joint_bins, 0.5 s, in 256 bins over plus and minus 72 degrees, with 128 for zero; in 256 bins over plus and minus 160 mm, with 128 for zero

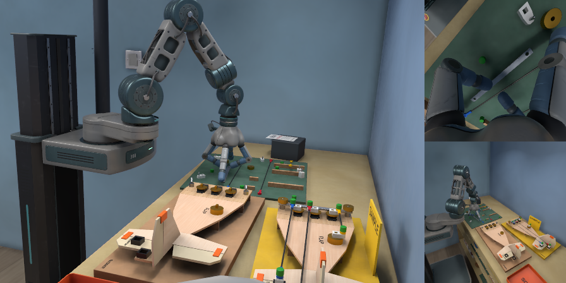R joints 16 -62 21 131 0 28 34, 428 163 821, 0 0 -100, 98 20 0, 21, tips 0 -20 128, 124 0 138, 0 20 128, -125 0 138. Torso joints 576. Base. Camera 848 -1126 1254, -34 91 -24, 93 35 4

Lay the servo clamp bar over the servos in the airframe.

127 129 138 127 128 119 128 32 128 128 128 129 128 127 128 128 128 128 128 128 128 128 128 128
